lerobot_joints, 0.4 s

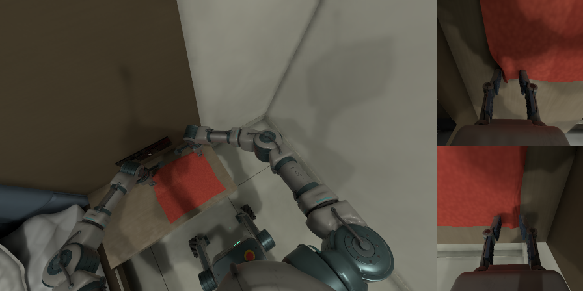R joints 94 14 -92 58 74 -71 -45, 655 -87 396, 0 1 -100, 100 3 0, 36. L joints 96 29 -96 71 76 -68 -44, 636 188 396, 0 1 -100, -100 -1 0, 36. Torso joints 49. Base. Camera 337 -27 1284, 31 -18 -93, -51 -86 0
{"right_j1.pos": 93.8, "right_j2.pos": 13.9, "right_j3.pos": -91.9, "right_j4.pos": 57.7, "right_j5.pos": 73.8, "right_j6.pos": -70.9, "right_j7.pos": -44.8, "right_grip.pos": 37, "left_j1.pos": 95.7, "left_j2.pos": 29.0, "left_j3.pos": -96.5, "left_j4.pos": 70.5, "left_j5.pos": 75.9, "left_j6.pos": -67.7, "left_j7.pos": -44.0, "left_grip.pos": 37, "t1.pos": 49.3, "forward.pos": 0.0, "left.pos": 0.0, "turn_left.pos": 0.0}

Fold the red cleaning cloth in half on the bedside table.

{"right_j1.pos": 95.8, "right_j2.pos": 14.4, "right_j3.pos": -90.7, "right_j4.pos": 58.9, "right_j5.pos": 74.5, "right_j6.pos": -73.4, "right_j7.pos": -44.8, "right_grip.pos": 37, "left_j1.pos": 98.1, "left_j2.pos": 29.6, "left_j3.pos": -96.1, "left_j4.pos": 71.8, "left_j5.pos": 77.4, "left_j6.pos": -69.9, "left_j7.pos": -44.0, "left_grip.pos": 37, "t1.pos": 49.3, "forward.pos": -0.1, "left.pos": 0.0, "turn_left.pos": 0.0}
